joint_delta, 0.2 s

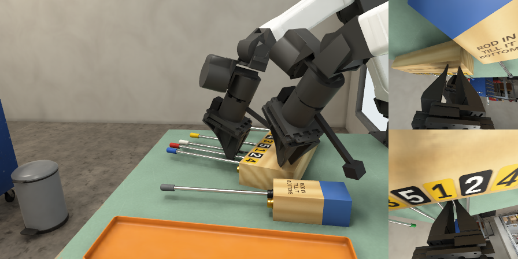R joints 17 29 90 41 105 39, 486 -187 23, 38 -16 -91, 42 91 1, 7. L joints 47 26 91 26 81 -12, 382 -76 63, 28 -55 -79, 89 46 0, 22. Camera 494 493 331, 11 -94 -33, -99 -9 -5

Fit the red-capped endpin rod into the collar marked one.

R476521469489480483493 L500500500500500500501
